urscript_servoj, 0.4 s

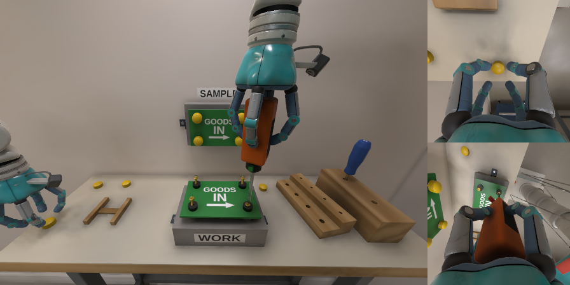R joints 89 38 -75 106 -85 87 116, 392 -76 256, -1 -1 -100, -86 51 0, 34, tips 0 -22 122, 23 0 122, 0 26 122, -24 0 122. L joints 51 73 -80 96 -100 59 -99, 410 426 38, 1 0 -100, -71 -70 0, 40, tips 0 27 123, 27 0 123, 0 -27 123, -27 0 123. Torso joints 570. Base. Head 0 25. Camera 168 0 348, 91 0 -42, 0 -100 0
servoj([1.5522, 0.6701, -1.3153, 1.8565, -1.4902, 1.5207, 2.0287]) # right
rq_move(185) # right
set_thumb([0.000, -0.022, 0.122]) # right
set_index([0.023, 0.000, 0.122]) # right
set_middle([0.000, 0.026, 0.122]) # right
set_ring([-0.024, 0.000, 0.122]) # right
servoj([0.8913, 1.2818, -1.3905, 1.6830, -1.7454, 1.0269, -1.7292]) # left
rq_move(174) # left
set_thumb([0.000, 0.027, 0.123]) # left
set_index([0.027, 0.000, 0.123]) # left
set_middle([0.000, -0.027, 0.123]) # left
set_ring([-0.027, 0.000, 0.123]) # left
set_torso([0.570])
set_base([0.000, 0.000, 0.0000])
set_head([0.0001, 0.4360])

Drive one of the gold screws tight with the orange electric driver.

servoj([1.5406, 0.6664, -1.3264, 1.8549, -1.4985, 1.5141, 2.0276]) # right
rq_move(215) # right
set_thumb([0.000, 0.016, 0.090]) # right
set_index([-0.024, 0.000, 0.076]) # right
set_middle([0.000, -0.023, 0.075]) # right
set_ring([0.023, 0.000, 0.077]) # right
servoj([0.8924, 1.2806, -1.3904, 1.6815, -1.7447, 1.0285, -1.7296]) # left
set_thumb([0.000, 0.027, 0.124]) # left
set_index([0.026, 0.000, 0.124]) # left
set_middle([0.000, -0.026, 0.123]) # left
set_base([0.000, 0.000, 0.0003])
set_head([-0.0013, 0.4358])
